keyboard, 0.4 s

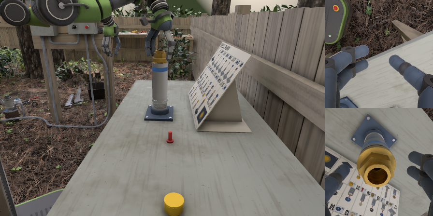R -10 124 850, -6 100 4, -66 -7 75, 84, tips 0 -52 145, 12 50 147, -12 49 147. L -265 173 1226, 0 100 0, 57 0 82, 29, tips 0 24 145, 12 -23 147, -12 -23 146. Base. Camera 365, 0 37 93, 100 -1 0

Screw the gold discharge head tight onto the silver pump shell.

R> a5 r10 w2 i3 q14 j5 z12
